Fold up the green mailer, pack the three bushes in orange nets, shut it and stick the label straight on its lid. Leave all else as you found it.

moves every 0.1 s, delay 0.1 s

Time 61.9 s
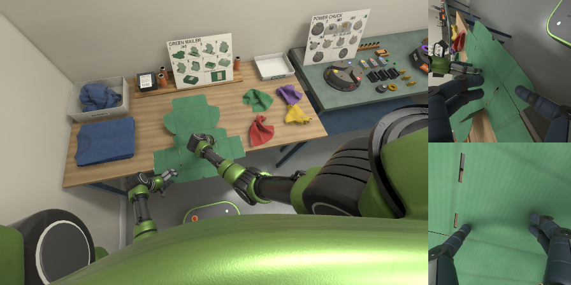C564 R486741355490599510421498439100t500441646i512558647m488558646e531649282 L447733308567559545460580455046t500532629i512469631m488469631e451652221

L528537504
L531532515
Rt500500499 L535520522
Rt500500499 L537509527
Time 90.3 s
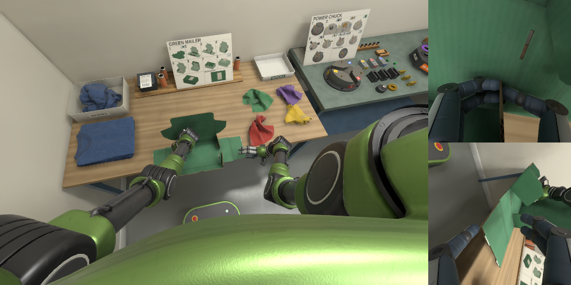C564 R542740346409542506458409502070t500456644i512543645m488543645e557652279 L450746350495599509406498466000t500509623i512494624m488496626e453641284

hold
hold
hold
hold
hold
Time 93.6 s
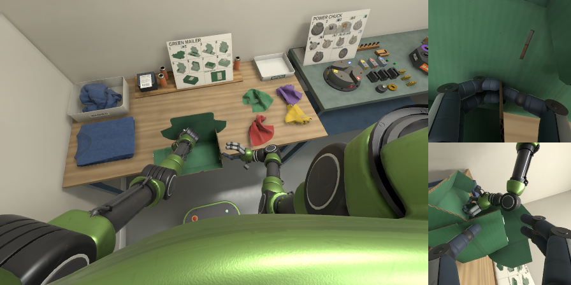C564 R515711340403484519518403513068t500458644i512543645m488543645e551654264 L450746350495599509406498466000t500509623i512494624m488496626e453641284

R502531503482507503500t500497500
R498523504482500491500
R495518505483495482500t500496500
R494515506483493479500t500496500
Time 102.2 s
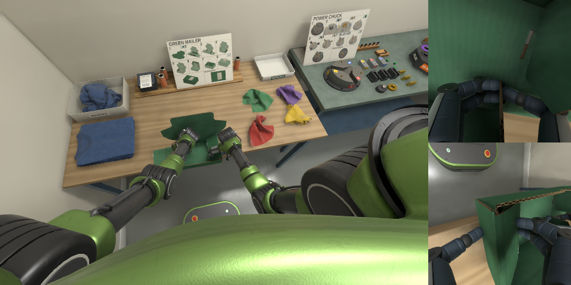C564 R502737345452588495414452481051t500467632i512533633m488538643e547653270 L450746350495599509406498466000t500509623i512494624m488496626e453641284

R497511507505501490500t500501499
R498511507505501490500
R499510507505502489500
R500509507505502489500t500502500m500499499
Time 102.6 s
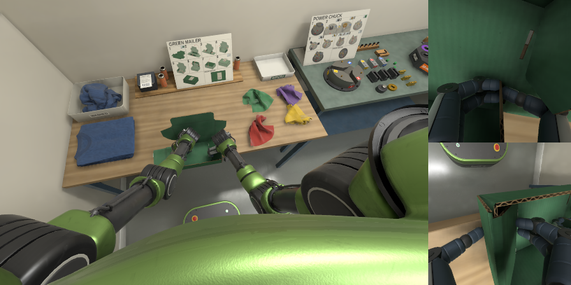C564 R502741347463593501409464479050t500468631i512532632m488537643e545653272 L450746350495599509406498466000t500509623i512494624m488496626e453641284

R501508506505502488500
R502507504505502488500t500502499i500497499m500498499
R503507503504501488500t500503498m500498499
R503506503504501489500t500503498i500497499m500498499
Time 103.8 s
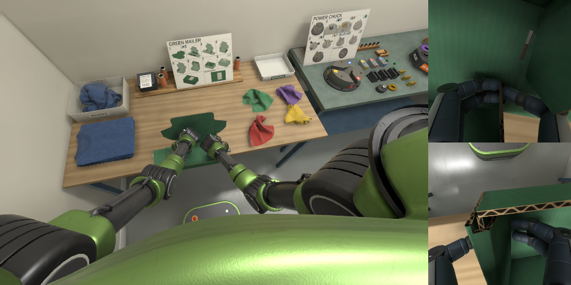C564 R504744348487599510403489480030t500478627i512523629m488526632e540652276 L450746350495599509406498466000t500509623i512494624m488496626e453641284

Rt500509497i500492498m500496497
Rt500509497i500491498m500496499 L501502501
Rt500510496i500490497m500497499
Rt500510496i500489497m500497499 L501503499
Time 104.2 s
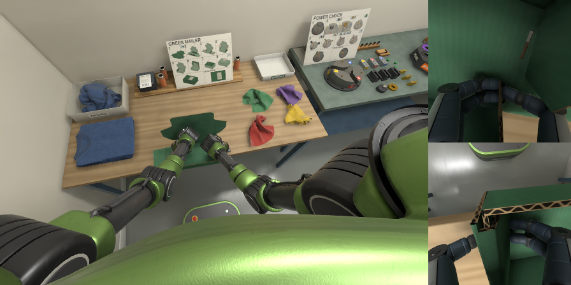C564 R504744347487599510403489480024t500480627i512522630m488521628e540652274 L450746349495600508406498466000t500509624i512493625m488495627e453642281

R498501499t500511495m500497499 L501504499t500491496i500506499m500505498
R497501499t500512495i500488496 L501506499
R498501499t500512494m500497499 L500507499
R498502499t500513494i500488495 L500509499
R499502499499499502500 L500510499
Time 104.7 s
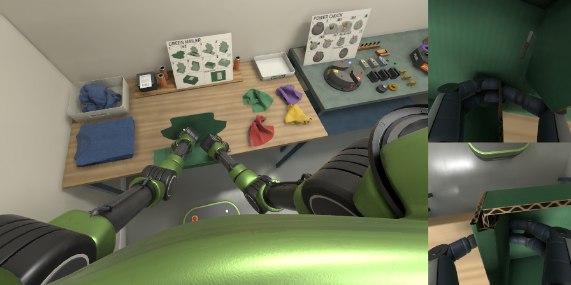C564 R504744347487599510403489481023t500480628i512521630m488520628e540652274 L450746350495600508406498466000t500509624i512493625m488495627e453641282

R499502499499499505500t500514493i500487495m500496499 L500511499
R500501499498498509500
R500500499498498511500
R500500499498498512500
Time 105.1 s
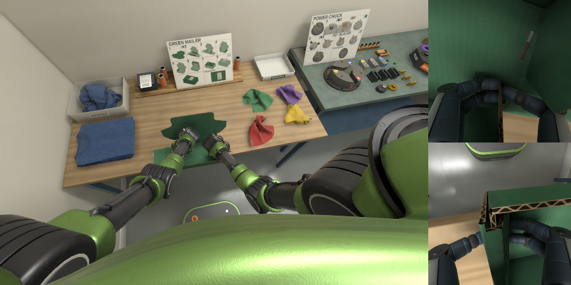C564 R504744348482598509403484480022t500481627i512520631m488520628e541652274 L450746350495600509406498466000t500509623i512493624m488496627e453641284

R500500500498498512500
R500499500498498512500t500511494i500488493m500496497
R501499500498498512500t500510495
R501498500498498511500t500511495i500486493m500493497
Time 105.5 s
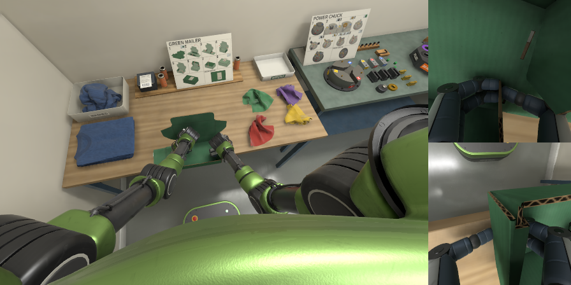C564 R505744348469595506407471479018t500484626i512519631m488519628e544653272 L450746350495600509406499466000t500509623i512493624m488496626e453641284

R500498501498498509500i500486493
Rt500510496i500486493
Rt500510496i500487493m500494498
Rt500511496i500488493
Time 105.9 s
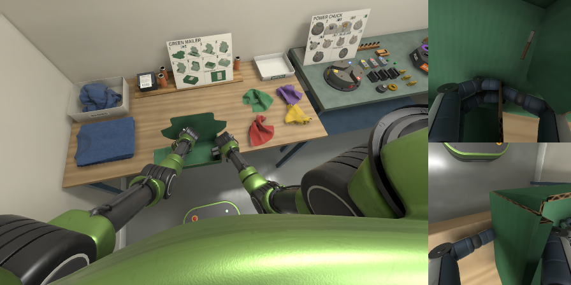C564 R505744348459591504411461478012t500487625i512515630m488516627e546653270 L450746351496600509406499466000t500509623i512493624m488496626e453641284

R499499501500500501500i500488493m500495498
Rt500511495
Rt500511495i500489493m500495498
R497499500t500511495i500489493
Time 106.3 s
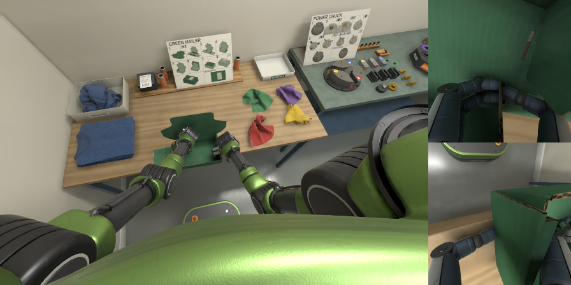C564 R505744348459591504411460478007t500488626i512512630m488513627e546653270 L450746350495600509406499466000t500509623i512493624m488496626e453641284

hold
Rt500510496i500491495m500497499
R497498501t500504498i500496498m500499499 L500511498
Rt500500499i500501500m500501500 L500512498
R496498501501500497500t500498499i500502499m500502499
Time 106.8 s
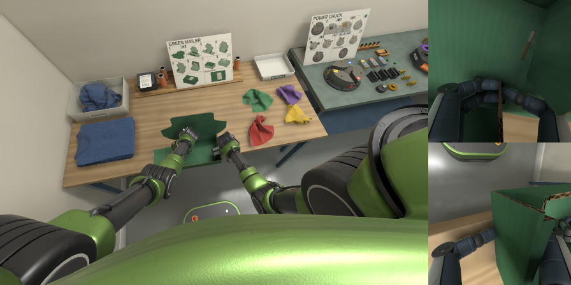C564 R505744348458591504411460478007t500488627i512511630m488512627e546653270 L450746350495600509406499466000t500509623i512493624m488496626e453641284

R496498501501500493500i500502499m500502500 L500513498
R497500501502501489500
R497501501502502487500m500499500
R497501501502502487500
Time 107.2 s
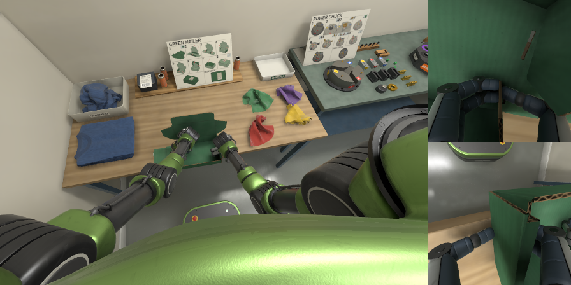C564 R505743348466594505408467478012t500484627i512513629m488514627e545653271 L450746351496600509406499466000t500509623i512493624m488496626e453641285

R496501502502502487500t500503498
R496501502503501486500t500504498m500499500
R496502502503501486500
R497501501502501490500t500505498
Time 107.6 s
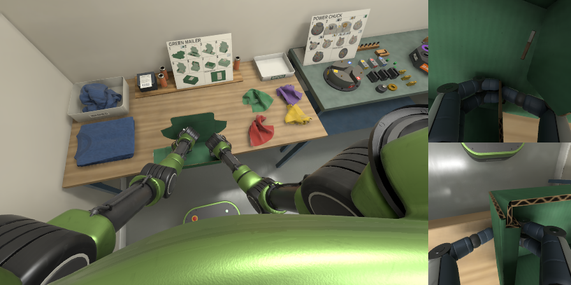C564 R505744348480598509404482479012t500484627i512513629m488513627e543653273 L450746351496600509406499466000t500509623i512493624m488496626e453641285

R497501502501501494500t500506497
hold
Rt500507497
hold
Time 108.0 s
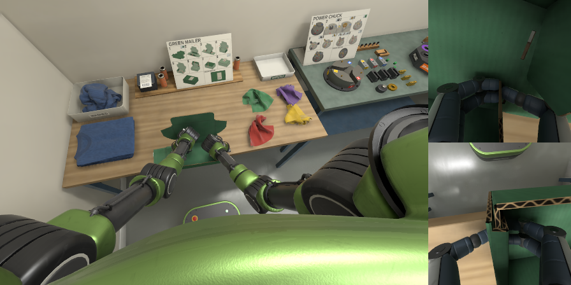C564 R505744348487599510403489480012t500484627i512513629m488513627e540652275 L450746351496600509406499466000t500509623i512493624m488496626e453641285

Rt500507496
R495500501t500499501i500496501m500499503
R493500501t500497502m500499504
R493501500
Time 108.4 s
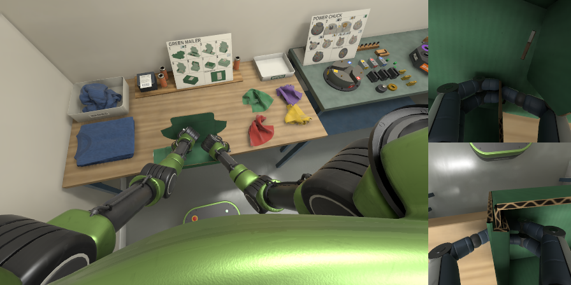C564 R505744348487599510403490480012t500484628i512512630m488512628e540652275 L450746351496600509406499466000t500509623i512493624m488496626e453641285

R495502501t500499501i500495500m500497501
R497503501499500501500t500500501i500495500m500495500
R498503502499499504500i500495500m500495500
R499503502498499507500t500501500m500495500
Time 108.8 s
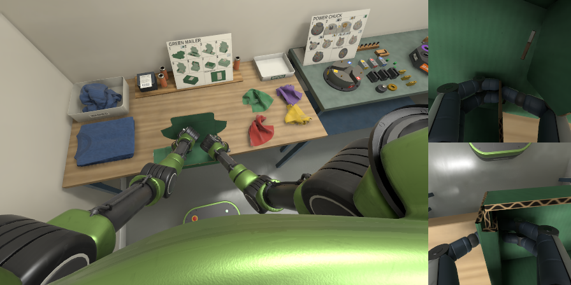C564 R504744348487599510403489480012t500479630i512506630m488509631e540652276 L450746351496600509406499466000t500509623i512493624m488496626e453641285

R500502502498499509500t500502499i500500499m500500499
R501501502498499511500t500507496i500497498m500498498
R501501502497498512500t500513493i500493496m500494496
R501500502497498512500t500516490i500490493m500490494
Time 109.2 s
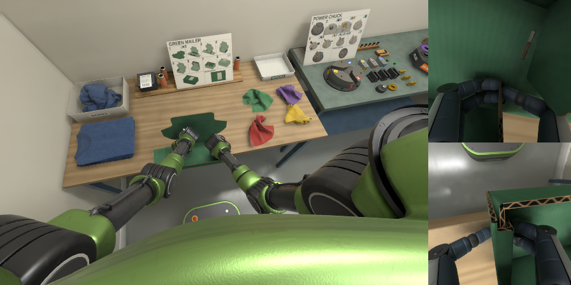C564 R504744348477597508404479479008t500481629i512505630m488506629e542653274 L450746351496600509406499466000t500509623i512493624m488496626e453641285

R501499502497498512500t500514492m500492495
R501499502498499512500i500489493m500492496
R502499502498499511500t500513493i500488493m500492495 L499513498
R502499502499499509500
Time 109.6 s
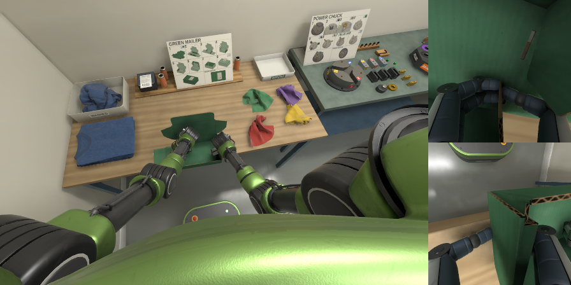C564 R505744348464593505409466478004t500483627i512505630m488505629e545653272 L450746351496600509406499466000t500509623i512493624m488496626e453641285

R501499502499499506500i500488492m500491494
hold
hold
Rt500512494i500487490m500490493
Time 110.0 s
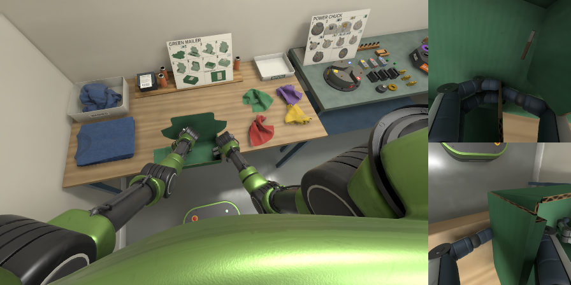C564 R505744348458591503411460478004t500484627i512505631m488505630e546653271 L450746351496600509406499466000t500509623i512493624m488496626e453641285

hold
hold
R500500501 L500509498
R499500500 L500503498500500501500
R499499495 L501502494
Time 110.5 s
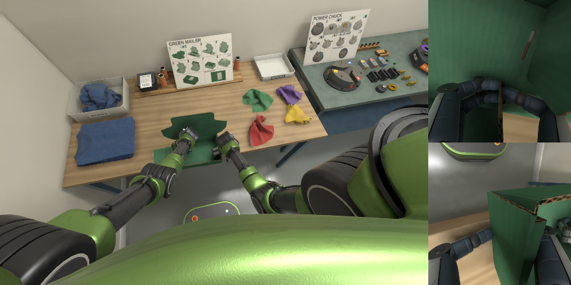C564 R505744348458591503411460478005t500484627i512505631m488505630e546653271 L450746351496600509406499466000t500509623i512493624m488496626e453641285

R500499490t500511495m500490492 L502502489
R501499489 L502505488
L502508488
L501511490
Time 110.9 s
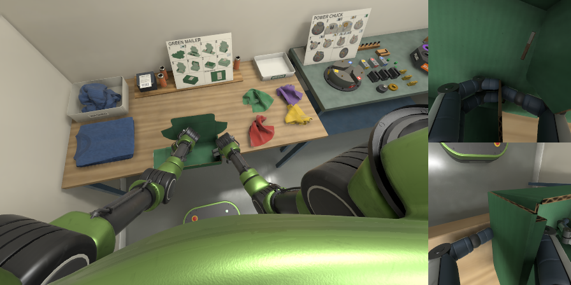C565 R505744344458591503411460478005t500483628i512505631m488505629e547653266 L450746348495599509406499466000t500509624i512493625m488495627e453643278

L500514491
L499514492
L499514492
Rt500511495i500486489m500490492
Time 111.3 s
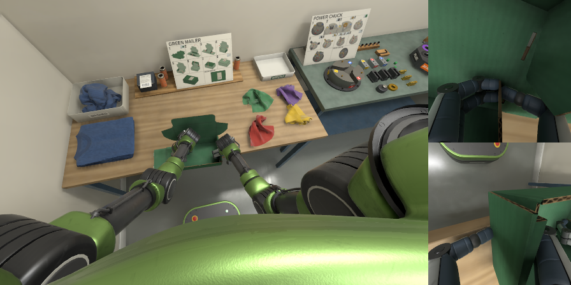C564 R505744344458591503411460478005t500483628i512505631m488505629e547653266 L450746349495599509406499466000t500508623i512493625m488495627e453643280

hold
hold
R498500500501500496500
R498500500502501492500
R497501500502502489500
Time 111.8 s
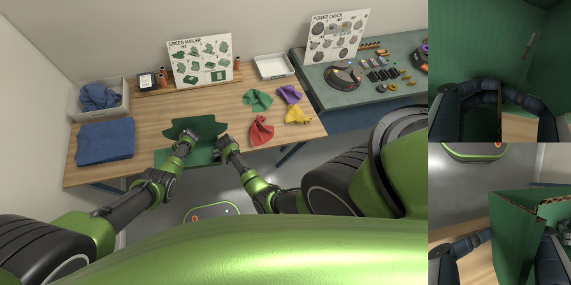C564 R505744344460592504410462478005t500483628i512505631m488505629e547653267 L450746349496599509406499466000t500508623i512493624m488495627e452643280

R497501500502503487500
R497503500503503483500
R498504500503503481500
R498504500503502484500
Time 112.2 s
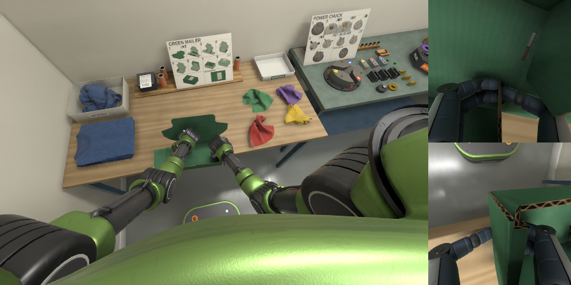C564 R505744344475597508405477481004t500483628i512504629m488504628e545653269 L450746349496599509406499466000t500508623i512493624m488495626e452643280

R498504500502501489500
R498504500501501493500
hold
R499504500500500498500
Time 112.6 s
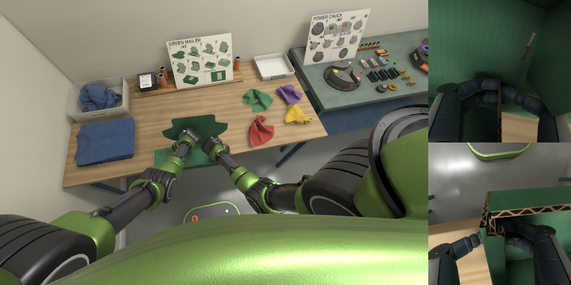C564 R505745345488599510402490482004t500482628i512503628m488503627e542652273 L451746349496599509406499466000t500508623i512493624m488495627e453643281

hold
Rt500512495i500489493m500492495
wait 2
Rt500506498i500494497m500496498
Rt500500499i500499500m500499500
Rt500498500i500501500m500501500
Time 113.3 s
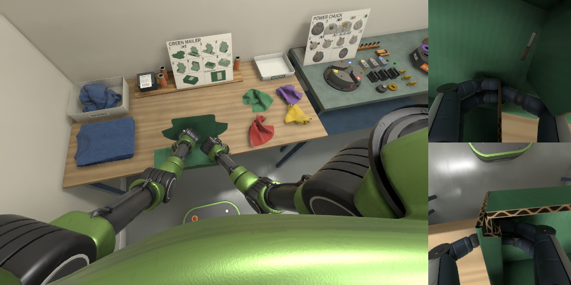C564 R505745345489599511402491482004t500482628i512503628m488503627e541652273 L450746349496599509406499466000t500508623i512493624m488495627e453642281

Rt500498500i500503500m500503500
Rt500497500i500504500m500504500
Rt500494501i500512501m500512502
Rt500492501i500516501m500513502
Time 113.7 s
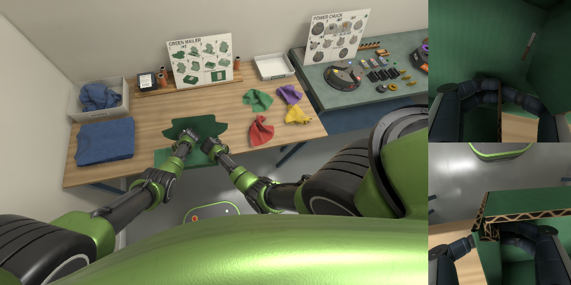C564 R505745345489599510402491482009t500479628i512506628m488505627e541652273 L451746349496599509406499466000t500508623i512493624m488495626e453643281

Rt500492502i500512502m500511503
Rt500492502m500507502
hold
Rt500494503
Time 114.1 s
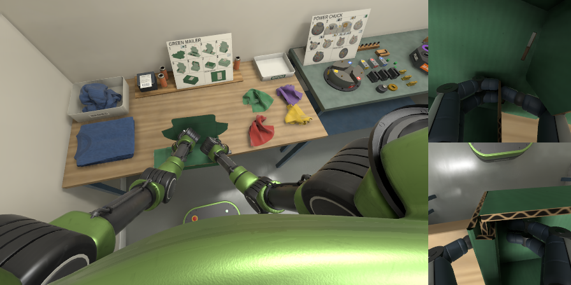C564 R505745345489599511402491482027t500474628i512519630m488518630e541652273 L451746349496599509406499466000t500508623i512492624m488495626e453643281

hold
hold
hold
Rt500496503
hold
hold
hold
hold
Rt500496503
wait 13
Rt500495502
hold
hold
hold
hold
hold
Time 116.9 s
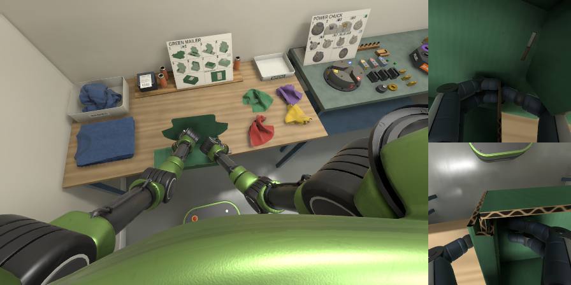C564 R505745345489599511402491482030t500473629i512520630m488519630e541652274 L451746349496599509406499466000t500508623i512492624m488495626e453643281

hold
hold
hold
Rt500496501
hold
hold
Rt500496502
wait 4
R502501500498500501500
R503496500494500503500
R505491500491500504500
R506487501489499505500t500498502
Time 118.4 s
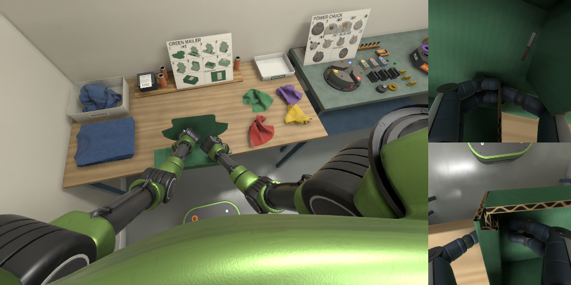C564 R505744344488599507402489482032t500470630i512520630m488519630e541652274 L451746349496599509406499466000t500508623i512492624m488495626e453643281

R505479501490499506500t500504499
R503468500493499506500t500507498
R505459501496500506500t500509498
R510456505498500507500
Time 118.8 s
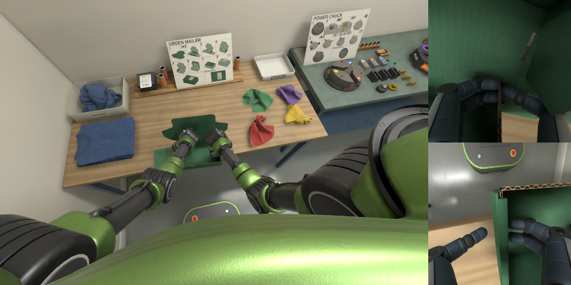C564 R507737344481598497403481483029t500474630i512520630m488519630e542652273 L451746349496600509406499466000t500508623i512493624m488495626e453643280

R512466507498500507500
R510484505
R505499503
R501507501
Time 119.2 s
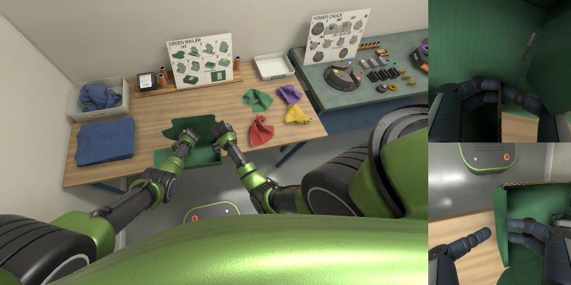C564 R510727346475597495405474483024t500479629i512520630m488519630e545653270 L451746349496599509406499466000t500508623i512493624m488495626e453643281

R500510500
R499510500
R500512500m500501501
R500514500i500501502m500501502
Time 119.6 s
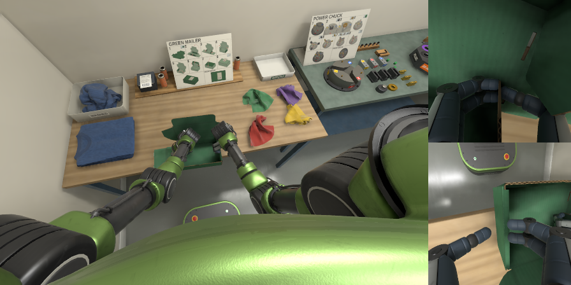C564 R510728347474597496405474483024t500479629i512520629m488519628e546653271 L451746349496599509406499466000t500508623i512492624m488495627e453643281

R500514500i500501503m500501503
R501513500m500501504
Ri500501505m500502505
Ri500501506m500502506
hold
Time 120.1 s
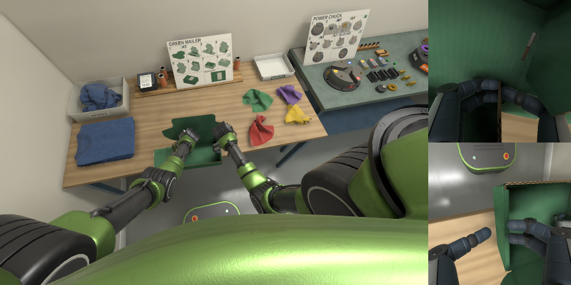C564 R510729347473596496405473483024t500479629i512520627m488520627e545653272 L451746350496599510406499466000t500508623i512492624m488495627e453642282

Ri500501507m500502507
Ri500501507
Ri500501507m500503507
Ri500501507m500503507
R500514500m500503507
Rt500504500i500498505m500499505 L499512492t500494498i500505501m500504499
Rt500505500i500496502m500496502 L499505495t500498499i500502500m500501499
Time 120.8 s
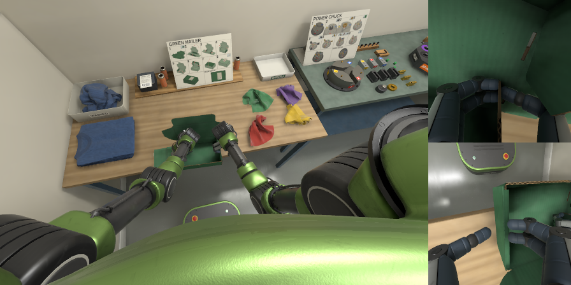C564 R510729347473596496405473483024t500479629i512520629m488519629e546653272 L451746350496599510406499466000t500508623i512492624m488495627e453642282

Rt500505500 L499497498500500501500t500501500i500499500m500499500
Ri500496502m500496502 L499485500t500502500i500498500m500498500
Rt500502500i500497503m500497503 L499474501t500503500i500497500m500497500
L499463501t500504500i500496500m500496500
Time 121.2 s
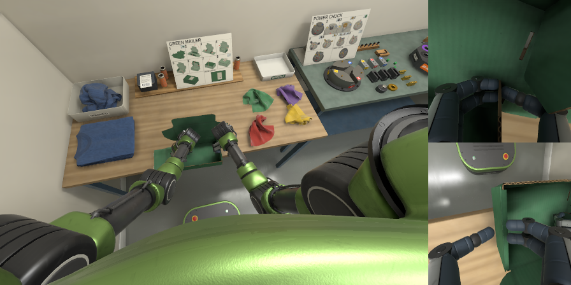C564 R510729347473596495405473483016t500484629i512517627m488517627e546653271 L451745348496599509406499466001t500510624i512491625m488493627e453644279

R502510499i500499504m500499504 L499459499t500516503i500486503m500483502
R501497499500502499500t500502499i500504505m500504505 L498457499t500524510i500477510m500475507
R497484498500503500500t500505497i500503504m500503504 L496459497499500498500t500529521i500475520m500470518
R478478500500503503500t500507496i500500502m500500502 L485474490495498489500t500517516i500482516
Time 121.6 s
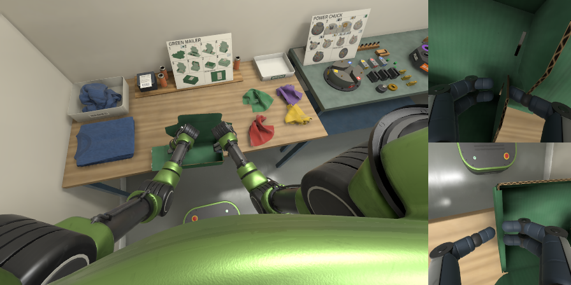C564 R510729346474596496405474483010t500485629i512512626m488512626e546653270 L450733348495599510406499466026t500523627i512479628m488480629e450647270

R457477502500502507500i500497499m500497499 L473491481491495479500t500508509i500491509
R440480503500501509500i500497499m500497499 L465502474490494471500t500504503i500494503m500496503
R435486504499500510500t500494504i500500502m500501502 L463505473492494467500
R445504503499500509500 L464501474496494465500t500503501m500499500
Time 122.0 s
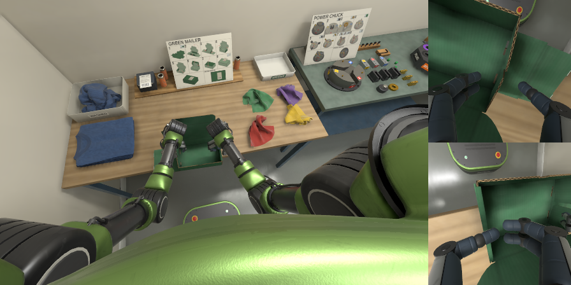C564 R499722346468595497406468486004t500491625i512513628m488513628e543653271 L444727343513599502408513462065t500541643i512461644m488458645e445649264

R460524503499500507500 L465495477501495464500
R476546501 L465488479507495464500
R488557499t500499500 L465483480512496466500
R495552498 L464478481517496468500
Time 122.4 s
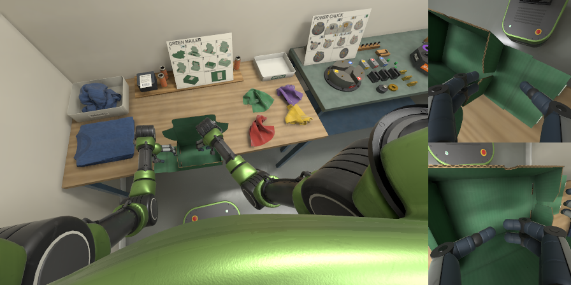C564 R484727348461592495409461486012t500485630i512514630m488514630e539651278 L434726335551586502423547457069t500544644i512458645m488457645e438651259

R499540498 L462474481520496471500
R500531499 L459470481524495474500
R501525499501500500500 L458472479526495478500
R501517499 L463494476523495484500
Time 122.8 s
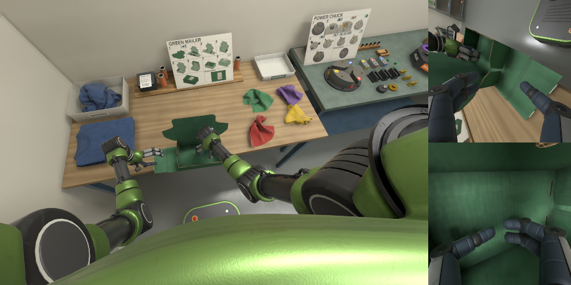C564 R483741347460592495409460486012t500485629i512514630m488514630e535649283 L423719330574564518444575465069t500544644i512458645m488457645e433652252

L470521473516497491500
Rt500496504 L479547469509498496500
Rt500494506 L487561467
Rt500492507 L494559474
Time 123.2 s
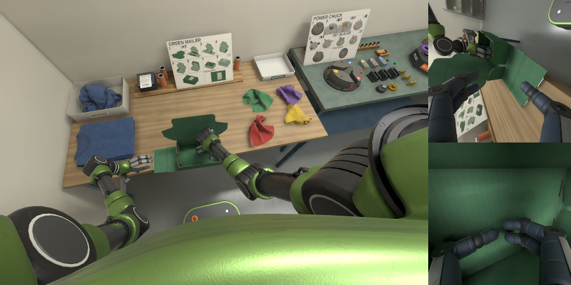C564 R483745349461592496409461486007t500490625i512514630m488514630e533649285 L411720322583543535460590483069t500544644i512458645m488457645e430652250

Rt500491508 L501549485
Rt500489509 L509536496
R499506498t500488509 L516525504499500501500
Rt500487510 L524515508
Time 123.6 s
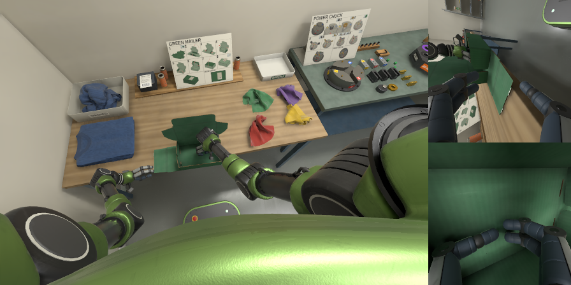C564 R483745349461592496409461486007t500490625i512514630m488514630e534649285 L410737316583542536461591484069t500544644i512458645m488457645e426651252

Rt500486510 L528507511
Rt500485510 L526503511
Rt500484510 L520501509
Rt500484510 L512500505
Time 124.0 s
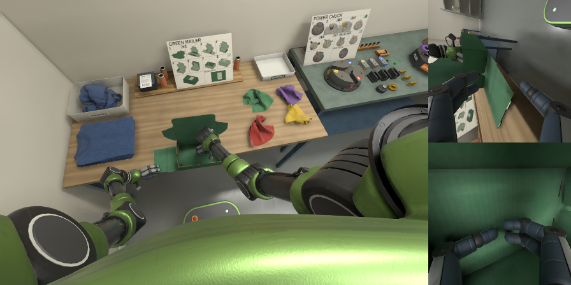C564 R483745349461592496409461486008t500489626i512514630m488514630e533649285 L418741319583543536461590483069t500544644i512458645m488457645e428651253

Rt500483511
Rt500482511
Rt500481511 L501500501
Rt500480510
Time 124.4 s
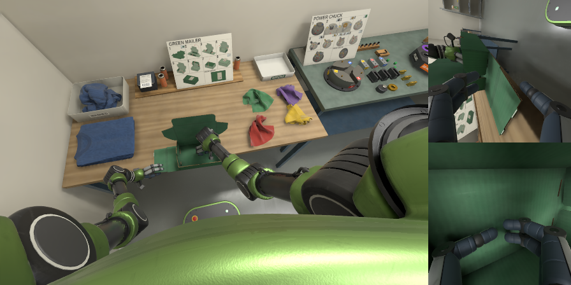C564 R483744349461592497409461486009t500488628i512514630m488514630e533649285 L420741321583543536461590483069t500544644i512458645m488457645e429652252

Rt500480510
hold
Rt500479510
L500501502
Rt500479510 L500501503
Rt500478510
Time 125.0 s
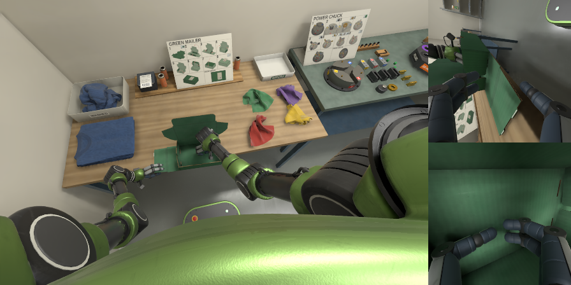C564 R483744349461592497409461486010t500487628i512514630m488514630e533649286 L421741321583543536461590483069t500544644i512458645m488457645e429652252

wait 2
Rt500478510
hold
Rt500478510 L501495501
L500486501500500499500
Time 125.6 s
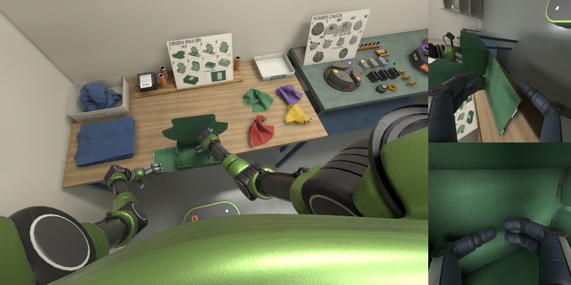C564 R483744349461592496409461486010t500487628i512514630m488514630e533649286 L421741321583543536461590483069t500544644i512458645m488457645e429651253

Rt500477510 L501473502
L502460502501499498500
L507451502501500496500
L512448502502500494500
